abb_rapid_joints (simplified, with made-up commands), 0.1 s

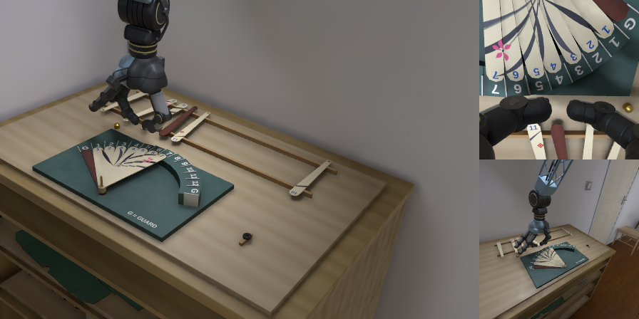R joints 11 47 18 105 -20 32 -74, 703 38 862, -2 5 -100, -5 100 5, 15, tips 0 -20 158, 30 122 159, 0 18 160, -30 125 157. Torso joints 559. Camera -65 -796 1472, 69 49 -52, 61 -79 7
MoveAbsJ [11.4,46.9,17.8,105.4,-19.8,31.6,-74.4], v10, fine, tool0;
g_MoveTo 14.7;
Set_thumb [0.0,-20.0,157.6];
Set_index [30.3,122.1,159.4];
Set_middle [0.0,18.0,159.9];
Set_ring [-30.3,124.7,156.9];
Set_torso [558.9];

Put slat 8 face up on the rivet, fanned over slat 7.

MoveAbsJ [8.4,50.4,17.8,97.5,-19.3,35.4,-74.4], v400, fine, tool0;
g_MoveTo 14.8;
Set_thumb [0.0,-19.9,157.7];
Set_index [30.3,126.0,155.4];
Set_middle [0.0,18.2,159.8];
Set_ring [-30.3,125.1,157.2];
